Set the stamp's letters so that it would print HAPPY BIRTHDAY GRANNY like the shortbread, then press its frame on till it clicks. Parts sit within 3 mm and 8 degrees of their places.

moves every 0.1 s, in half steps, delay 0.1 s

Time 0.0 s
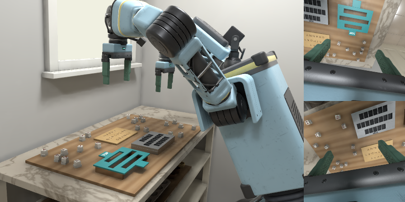C513 R515557568500600499452499412110e566516625 L470539489500600500453500412110e511496425

hold
B502503499
B508510498
B515518496
B520523495
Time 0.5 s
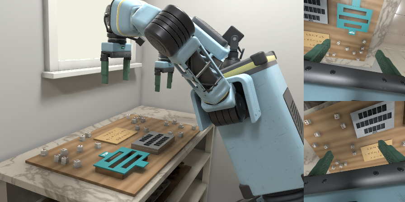C513 R513557568499600499452499412110e564516624 L468538489499600500452499412110e509496425

B519522495
B514516497
hold
hold
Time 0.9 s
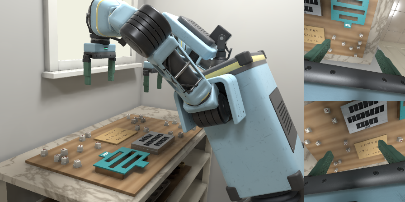C513 R502557564500600500451500413110e555516621 L455539486500600500451500413110e496496422

hold
hold
hold
hold
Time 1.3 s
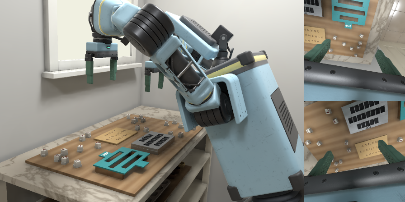C513 R503557565500600499451499413110e555516621 L457539487500600500451500413110e497496422

hold
hold
hold
L497500495
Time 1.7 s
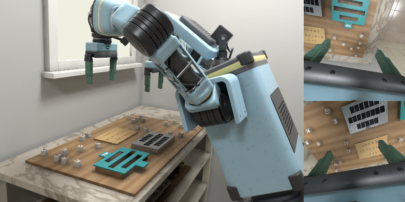C513 R503557565500600499451499413110e555516621 L457539487500600500451500413110e497496422

L495500491500498500500
L494498483502496502500
L493498477502496502500e511502481
L490498470502494502500e515502480
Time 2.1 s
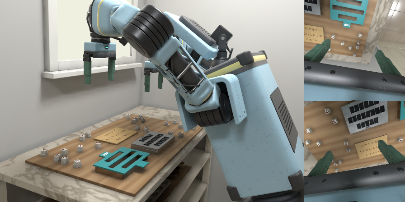C513 R503557565500600499451499413110e555516621 L456539484499600501453500412110e497497420

L487498466504494503500e516504476
L486498460504492503500e516508470
L485498451504492503500e517510466
L486502445506490503500e519514462
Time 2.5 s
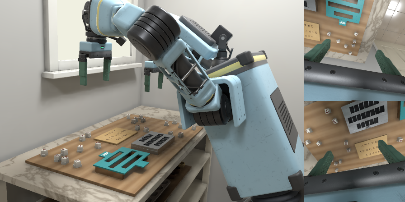C513 R503557565500600499451499413110e555516621 L453538475497600503458502409110e501498413

L484506443506490501500e520518460
L484510439506490501500e520522458
L487512438508490501500e522526457
L489518436508492501500e522532457
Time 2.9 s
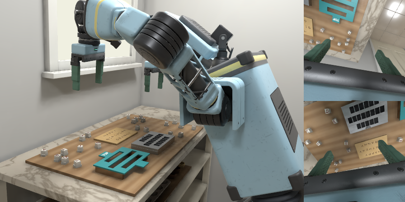C513 R503557565500600499451499413110e555516621 L450540463496600508464506407110e504502407

L489524436508492499500e520536456
L490528440510492499500e518540458
L492534444510494499500e518544458
L493542449510496497500e514550462
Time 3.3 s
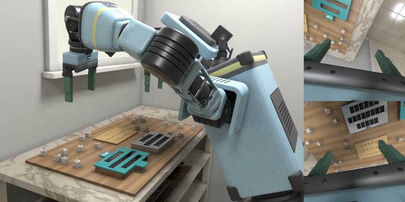C513 R503557565500600499451499413110e555516621 L448545450495599515470513406110e509510397

L494548457511498495500e509554465
L495554465513500496500e504558468
L495558475513502496500
L496562485513506496500
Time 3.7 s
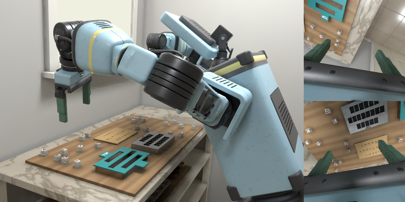C513 R503557565500600499451499413110e555516621 L447556441498597524471523407110e511522389

L496564497511508495500e490562486
L497562510511510495500e481566493
L495564522511514495500e478560499
L496562532509516495500e471558506
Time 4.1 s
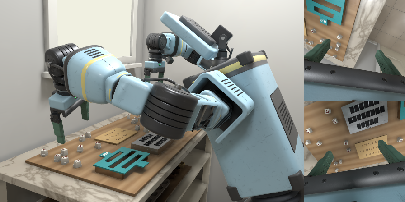C513 R503557565500600499451499413110e555516621 L446572442504594534464533413110e508538385

L496558540507516497500e468556510
L495554548507518497500e467548516
L497552552505516497500
L497548552500514498500
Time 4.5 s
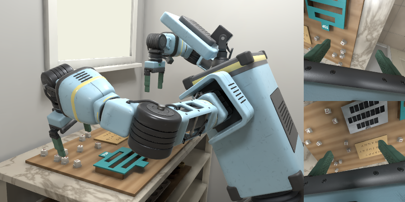C513 R503557565500600499451499413110e555516621 L445582451510592537456538419110e503547387

Re500502500 L497544552498514500500e464526525
L495540550496512499500e464516527
L494538554496512501500e461510531
L497536550494512501500e466506529
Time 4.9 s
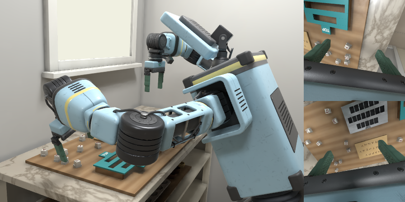C513 R503557565500600500451499413110e554516621 L444591462514593534448537423110e496553393

L496530540492510503500e468502530
L497526538489508505500e472498526
L497522534489508505500e472494528
L496518532489508505500e476490525
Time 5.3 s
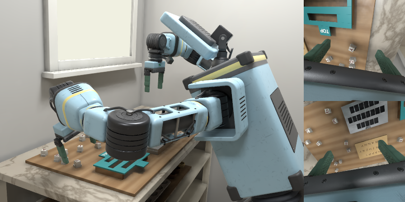C513 R503557565500600499451499413110e554516621 L443598471514595527442530424110e488554399

L494516527489508507500e476486527
L492514525489508507500e478484525
L493512519489508507500e481484523
L492508515489508507500e483480522
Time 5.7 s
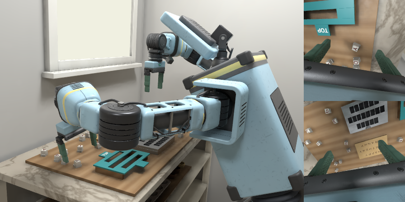C513 R503557565500600499451499413110e554516621 L442601477512598518436521426110e483551405

L492506513489506508500e485478520
L492504511489504508500e487482518
L493504507491504507500e490484515
L491502505491504507500e490482513
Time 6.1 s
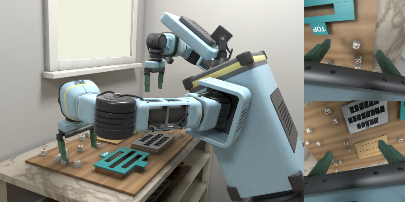C513 R503557565500600499451499413110e554516621 L440602479507599509432511427110e480547409

L492500503491504507500e490484513
Re500500500 L492500503493504507500e494484511
L494500501493502505500e497486508
L494498499493502503500
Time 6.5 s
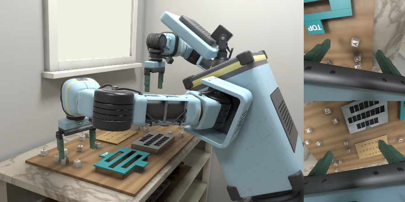C513 R503557565500600499451499413110e555516621 L438603480502600503430504429110e478543412

L496498499495502503500
L496500499e499490504
hold
hold
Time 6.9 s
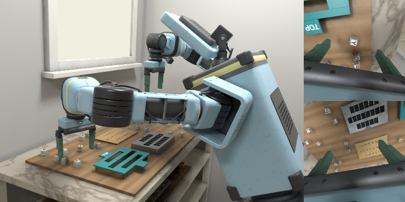C513 R503557565500600499451499413110e555516621 L437602480500600500429500430110e477542414

hold
hold
L502504502500500500460
L502510502500500500460
L502512502500500500460
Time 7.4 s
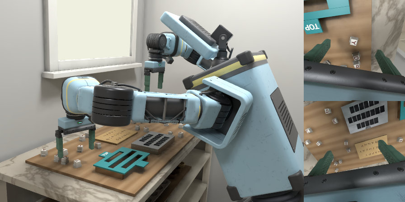C513 R503557565500600499451499413110e555516621 L437603480500600500429501430099e477541414

L500510502500500500460
L500510500500500502460
L500510500500500500464
L500512500
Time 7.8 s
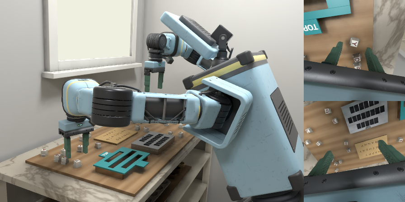C513 R503557565500600499451499413110e555516621 L438605480500600500429500430041e477542414

L500512500
L500510500
L500510500
L500516500
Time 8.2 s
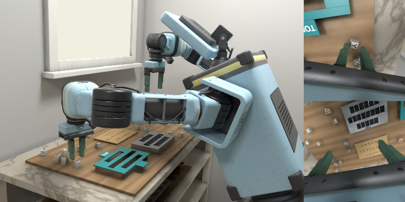C513 R503557565500600499451499413110e555516621 L438607480500600500429501430027e477543414

L500522500
L500522500
L500518500
L500510500
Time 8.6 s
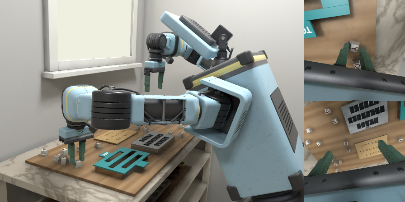C513 R503557565500600499451499413110e555516621 L438612480500600500429501430027e477544414

L500504500
hold
L500500500500500500486
hold
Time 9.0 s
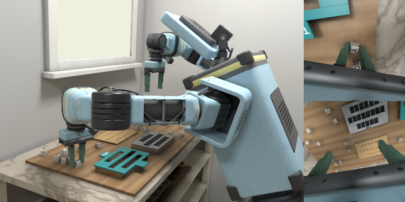C513 R503557565500600499451499413110e555516621 L438613480500600500429500430026e477545414

hold
hold
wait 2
R503506507500508500460 L500482500
R506516515500516500460 L502462502500502500500
